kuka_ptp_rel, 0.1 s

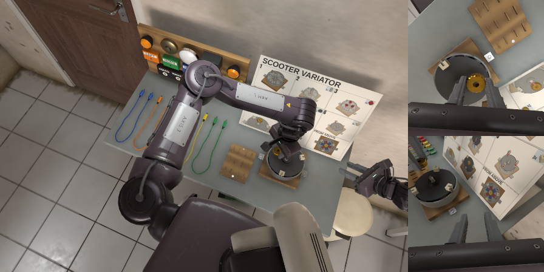R joints 79 67 -108 95 -23 22 -122, 541 -208 116, 32 69 -66, 91 -42 0, 29. L joints 96 12 -112 86 -70 7 130, 484 23 116, -1 0 -100, 56 83 0, 33. Torso joints 794. Base. Camera 28 48 1093, 35 22 -91, 50 -86 -1

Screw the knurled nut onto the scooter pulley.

R: PTP_REL {A1 0.25, A2 0.12, A3 0.08, A4 0.28, A5 -0.27, A6 -0.11, A7 0.12}
L: PTP_REL {A1 -0.10, A2 -1.63, A3 -0.35, A4 -1.54, A5 0.47, A6 0.48, A7 1.27}
L: GRIP(24.3)
SET_torso({t1 -2.0})
